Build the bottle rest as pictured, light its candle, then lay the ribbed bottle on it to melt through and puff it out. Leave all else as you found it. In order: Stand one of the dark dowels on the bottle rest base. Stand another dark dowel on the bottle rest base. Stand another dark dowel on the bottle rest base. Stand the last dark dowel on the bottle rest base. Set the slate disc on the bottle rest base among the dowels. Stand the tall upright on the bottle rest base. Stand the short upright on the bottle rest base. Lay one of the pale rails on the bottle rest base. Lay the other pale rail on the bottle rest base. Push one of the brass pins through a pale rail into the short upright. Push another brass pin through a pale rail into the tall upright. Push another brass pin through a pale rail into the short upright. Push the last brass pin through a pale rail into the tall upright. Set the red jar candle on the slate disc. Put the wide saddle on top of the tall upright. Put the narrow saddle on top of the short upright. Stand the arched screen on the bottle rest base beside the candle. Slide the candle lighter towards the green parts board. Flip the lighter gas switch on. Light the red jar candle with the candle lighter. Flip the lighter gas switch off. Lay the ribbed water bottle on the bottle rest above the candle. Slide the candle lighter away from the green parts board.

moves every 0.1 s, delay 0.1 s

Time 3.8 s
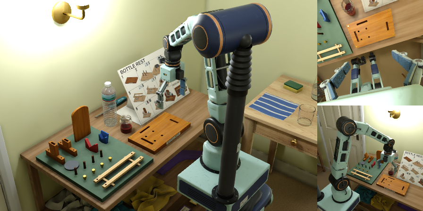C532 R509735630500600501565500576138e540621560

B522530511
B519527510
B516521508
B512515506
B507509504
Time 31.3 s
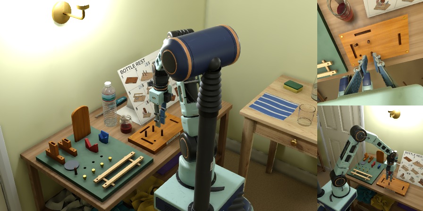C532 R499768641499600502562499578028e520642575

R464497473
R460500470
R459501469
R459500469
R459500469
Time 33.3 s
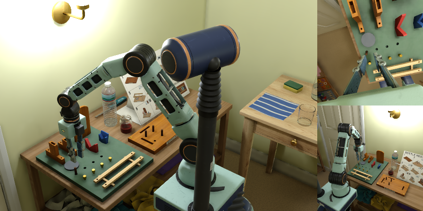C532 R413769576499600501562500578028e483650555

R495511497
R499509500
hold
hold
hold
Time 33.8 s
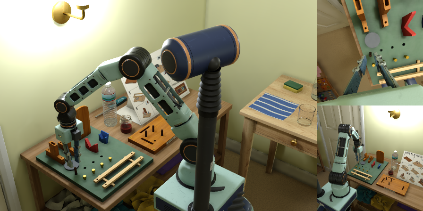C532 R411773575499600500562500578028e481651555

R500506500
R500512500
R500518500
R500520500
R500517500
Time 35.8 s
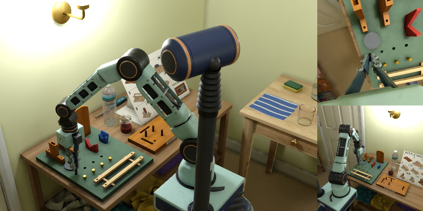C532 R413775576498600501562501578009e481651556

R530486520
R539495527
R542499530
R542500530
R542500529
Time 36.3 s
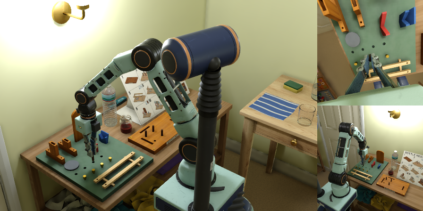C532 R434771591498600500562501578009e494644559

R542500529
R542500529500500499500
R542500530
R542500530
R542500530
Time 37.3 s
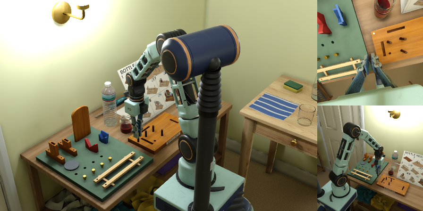C532 R480771624499600500562501578009e514640569

R537502526
R530507521
R520510514
R509511507e503505510
R502509502
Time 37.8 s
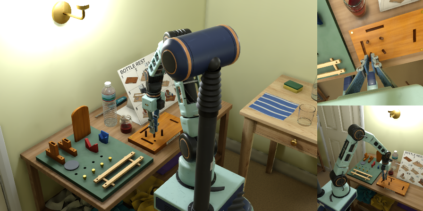C532 R495775634499600501562500578009e518643575

hold
R500501500
hold
hold
R500504500
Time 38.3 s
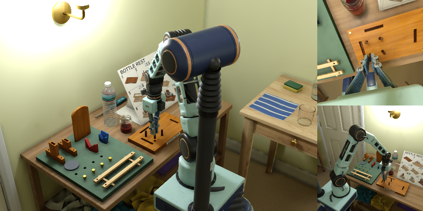C532 R495776634499600501562500578009e518643576

R500509500
R500512500
R500513500
R500511500
R500510500
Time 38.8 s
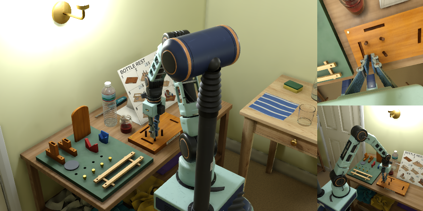C532 R495782634499600501562500578009e516645580

R500505500
hold
hold
R500501501500500500513
hold
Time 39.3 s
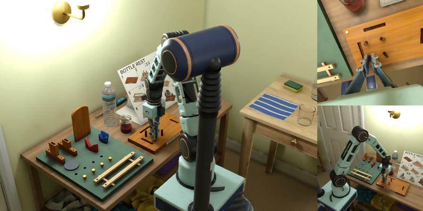C532 R495783634499600501562500578012e516646581

R500500500
hold
R500495500
R500487500
R499478499
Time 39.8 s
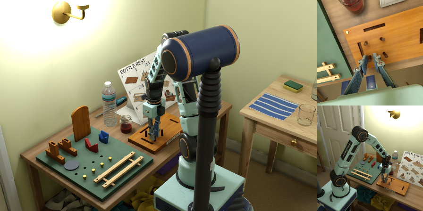C532 R495781634499600501562500578022e517645579

R496471497
R486475493500500500540
R473487486500500500540
R461496480500500500540
R454499476500500500540
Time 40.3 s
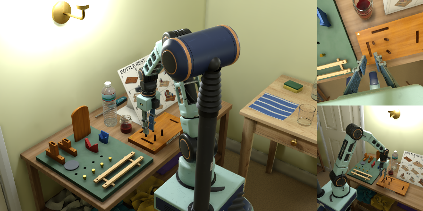C532 R484771628499600501562500578041e515641571

R452500475500500500538
R452500475
R452501474
R452501474
R451500475
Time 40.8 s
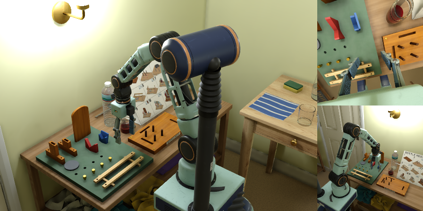C532 R457771614499600501562499578079e504643567

R452500475
R452500475
R452500475
R452500475
R451500475
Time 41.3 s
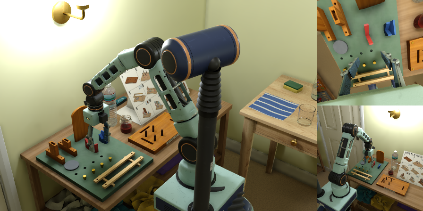C532 R430770600500600501562500578079e491648564

R453500475
R454500475
R461502479
R471506485
R483510492
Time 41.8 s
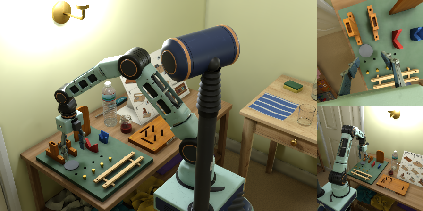C532 R407772588500600501562500578079e478656561

R493512497
R498510500
hold
hold
hold
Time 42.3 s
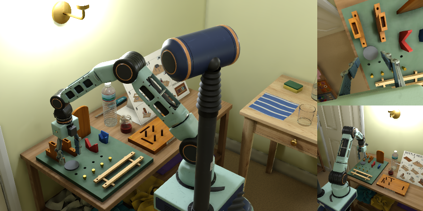C532 R405776587499600501562500578079e476658561

hold
R500506501
R500512501499500500500
R501518501
R500520501
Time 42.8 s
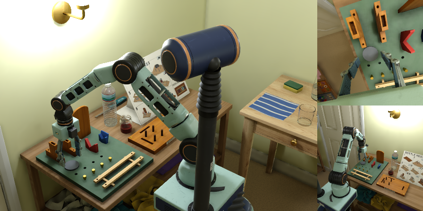C532 R405780587499600500562501578079e474660562

R500517501
R500511501
R501505500
hold
hold
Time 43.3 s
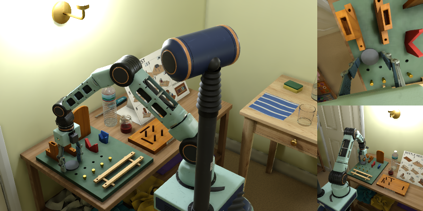C532 R406786587499600500562501578079e472663563

R500500500500500500460
R500500500500500500460
R500500500500500500460
R500500500500500500460
R500500500500500500490
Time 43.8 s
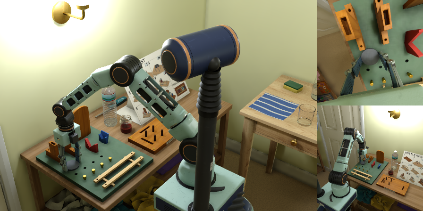C532 R406786587499600500562501578062e472663563

R500500500500500500490
R500498500500500500490
R500492500
R501483501
R508471505
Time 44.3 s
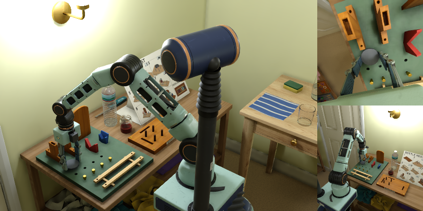C532 R406782588499600500562501578062e474661563

R517463509
R528469517
R537482523
R542492527
R544497528500500499500
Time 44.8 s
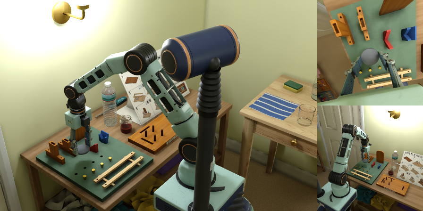C532 R422769598498600500562501578062e488650564

R545500528
R545500528
R545500527
R544500527
R544500528
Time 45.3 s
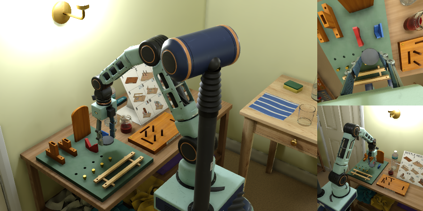C532 R447769613499600500562501578062e500645568

R544500528
R544500528
R545500527
R545499528
R544499527
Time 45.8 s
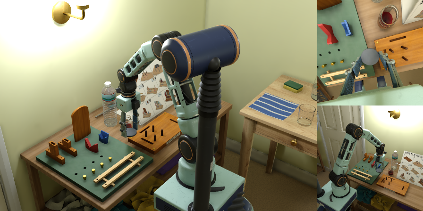C532 R472769629499600500562501578062e510643572

R544500528
R542501527
R535504522
R527508517
R516511510
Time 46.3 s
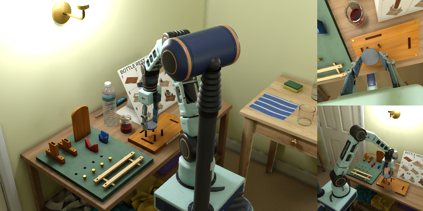C532 R493771642499600500562501578062e517645579

R507511504
R501507501
hold
hold
hold
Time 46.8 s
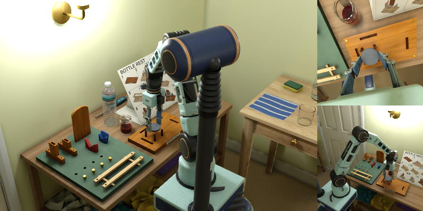C532 R494774643499600500562500578062e517646581

R500504499
R500510499
R500514499
R500514500
R500515500
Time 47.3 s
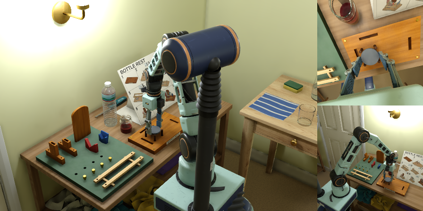C532 R494779642499600500562500578062e516648583

R500515500
R500513500
R500510500
R500505500
hold
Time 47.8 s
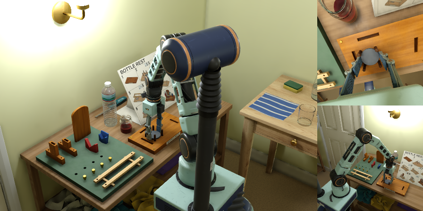C532 R494785643499600500562500578062e515651587

hold
R500502500500500500512
hold
hold
hold
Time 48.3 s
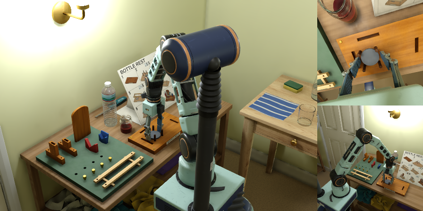C532 R494786643499600500562500578074e515651587

R500495500
R500488500
R499476499
R497462498
R491454496501500500500
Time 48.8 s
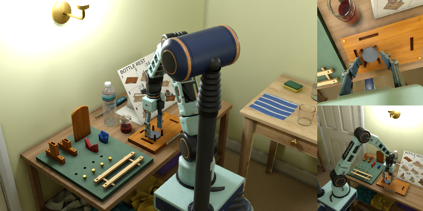C532 R494775642499600501562500578074e517646581

R484454493
R474459490500500501500
R465469486500500502500
R458480483501500502462
R454488481502500502500
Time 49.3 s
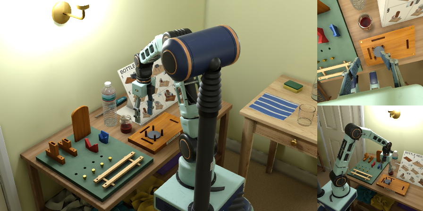C532 R478755636497600503562500578074e516640568

R452495480501500502500
R452499481501500502500
R451501481501500502500
R452500480502500503500
R452500480502500503500
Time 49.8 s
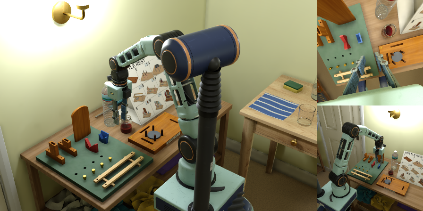C532 R451754625494600506562500578036e508641565

R452500481502500503500
R451501481501500503500
R451500480501499503500
R451500480502499503500
R452500481502500503500
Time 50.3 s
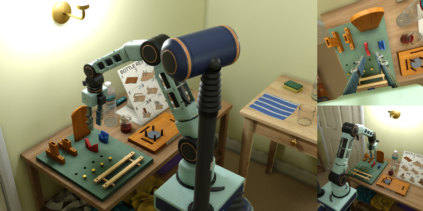C532 R424754614489599509562500579036e497645564

R452500481502500503500
R452500480502500503500
R453500480
R452500481502500503500
R457503483
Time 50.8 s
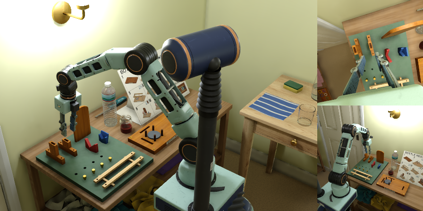C532 R397754603485598512562500578036e482653561

R465506486501500502500
R476510491501500502500
R489512496
R497509499
R500504500
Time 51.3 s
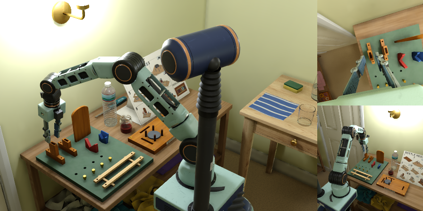C532 R386759599483598513562500578036e475659560

hold
hold
hold
R500506500
R500513500
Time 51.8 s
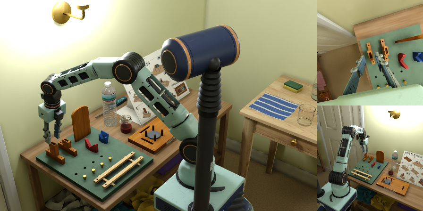C532 R386760598483598513562500578037e475659561

R500520501
R500523501
R500520501
R500513500
R500506500
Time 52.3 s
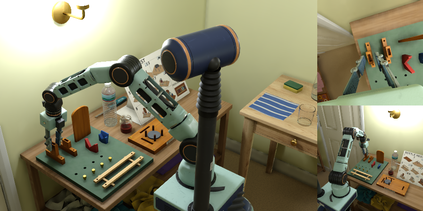C532 R386770599483598513562500578036e472663562

hold
hold
R500499500500500501464
hold
R500500500500500500500
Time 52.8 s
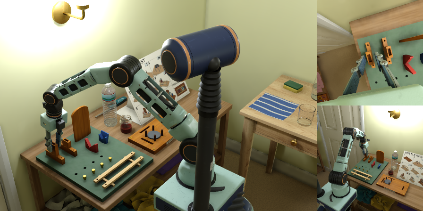C532 R386770599482598513562501578025e472662562

hold
hold
hold
R500496500
R500488500
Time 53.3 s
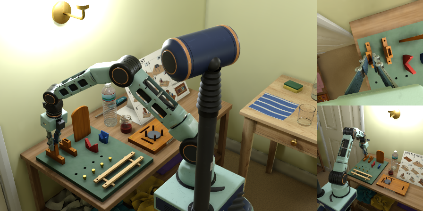C532 R386770599483598513562501578015e472662562

R502475501
R506461501e516484500
R515456504
R527459509
R538471512
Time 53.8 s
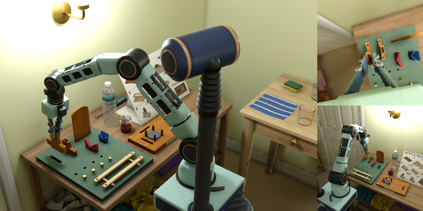C532 R393751601482597513562501578015e482653561

R546483515
R550493516
R550498516
R550500516
R550500517
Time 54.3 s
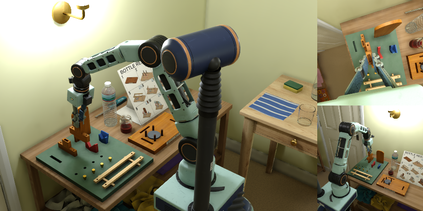C532 R420746609482597513562501578015e501641559

R550500517
R551500517
R550500516
R551500516
R551500517
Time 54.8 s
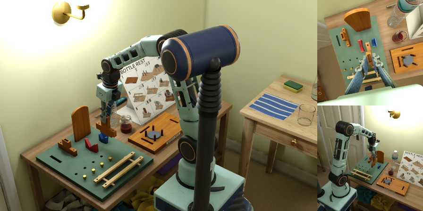C532 R448747619482597513562501578015e515635555

R550499517
R549500516
R550501516
R549508516
R544518515
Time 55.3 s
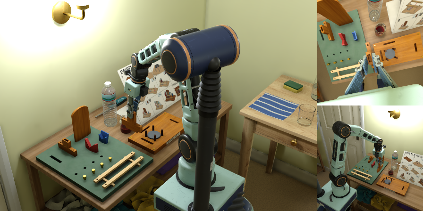C532 R476748628482597514562500578015e524633553

R535527512
R522533508
R511531504
R504521501
R501511499
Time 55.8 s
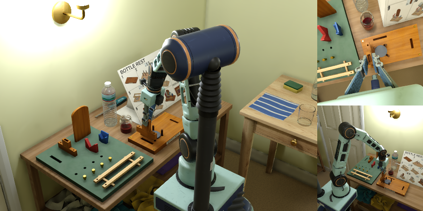C532 R487763632483598513562500578015e523636562

R500504500
hold
hold
hold
R500503500
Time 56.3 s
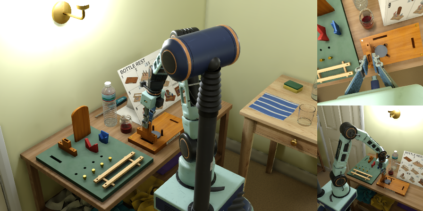C532 R487764632483598514562500578015e523636562

R500508500501500500500
R500511500
R500512499
R500510500
R500513500
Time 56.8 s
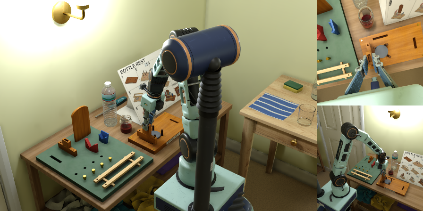C532 R487769631483597515562499578015e522637565

R499508501
hold
hold
R500502500500500500513
hold
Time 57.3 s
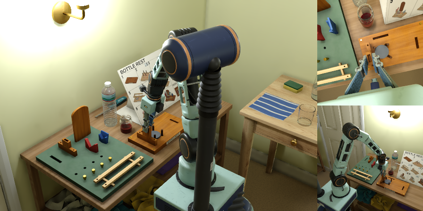C532 R487771632483598514562499578019e522638566

hold
hold
R500495500
R500488500
R499479500
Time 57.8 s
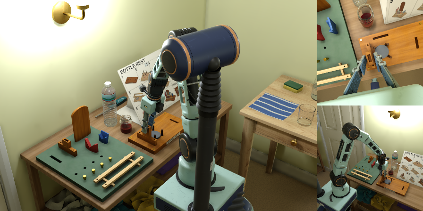C532 R487768632483597515562499578029e522637565

R498472500
R490475498500500500507
R476486495
R462495492
R455500490
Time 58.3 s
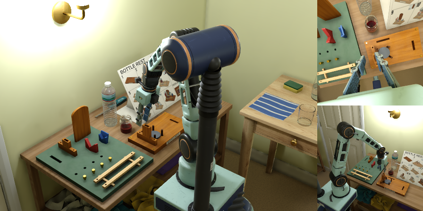C532 R477758629483597515562499578036e521635559

R450500489
R448501489499500500500
R448500489
R449500489
R449500488
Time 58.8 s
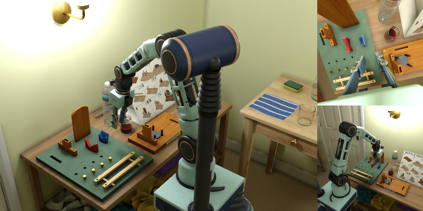C532 R449758623484598514562500578036e509639562

R448500489
R449500489
R449500489
R449500489
R448500489
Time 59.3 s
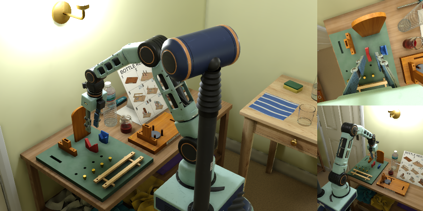C532 R421758617484598513562500578036e494646564

R450500489
R453500490
R463504492
R476512495500499501500
R488516498
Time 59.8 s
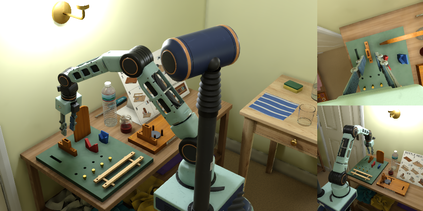C532 R398761612484598513562500578036e480656564

R495515500
R499510500
hold
hold
hold
